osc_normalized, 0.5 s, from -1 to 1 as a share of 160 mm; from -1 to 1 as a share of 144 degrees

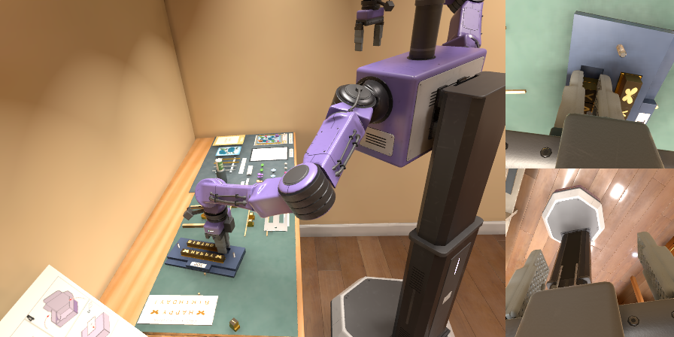R 376 -196 498, 0 0 -100, 0 -100 0, 94. L 255 585 45, 0 0 -100, -62 79 0, 15. Base. Camera -430 838 729, 75 -43 -50, -55 -83 -11

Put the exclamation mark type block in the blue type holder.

[0.000, 0.000, 0.000, 0.000, 0.000, 0.000, -1.00, -0.004, -0.003, 0.116, 0.000, 0.000, 0.000, 0.36, 0.000, 0.000, 0.000]
